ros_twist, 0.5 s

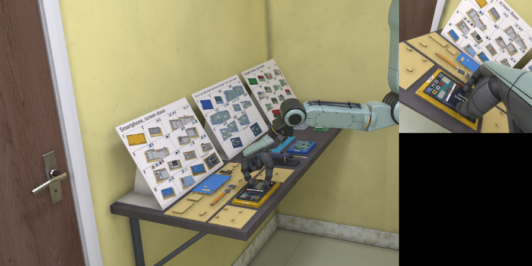R 476 219 43, -3 1 -100, 100 3 -3, 21, tips 19 28 149, 20 83 150, 9 54 76, -13 52 68. Base. Camera -142 1501 649, 52 -80 -29, -85 -52 -9

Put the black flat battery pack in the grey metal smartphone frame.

twist: {linear: {x: -0.001, y: -0.001, z: -0.015}, angular: {x: 0.06, y: 0.02, z: 0.00}}
gripper: {position: 0.006}
thumb: {thumb_x: 0.000, thumb_y: 0.000, thumb_z: 0.000}
index: {index_x: 0.000, index_y: 0.000, index_z: 0.000}
middle: {middle_x: 0.000, middle_y: 0.000, middle_z: 0.000}
ring: {ring_x: 0.000, ring_y: 0.000, ring_z: 0.000}
cmd_vel: {linear: {x: 0.000, y: 0.000}, angular: {z: 0.000}}
